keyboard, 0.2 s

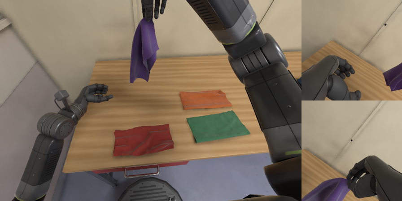R -8 140 441, -6 95 32, -12 -32 94, 0, tips 15 46 121, 22 58 125, 4 57 125, -12 53 121, -28 54 109. L -186 406 379, 79 35 51, 55 0 -84, 43, tips 15 -18 124, 21 -76 126, 4 -76 125, -12 -77 122, -28 -78 110. Base. Head -6 49. Camera 1388, 0 77 63, 100 0 0

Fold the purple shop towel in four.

R> s2 i1 q2 j1 L> e1 l1
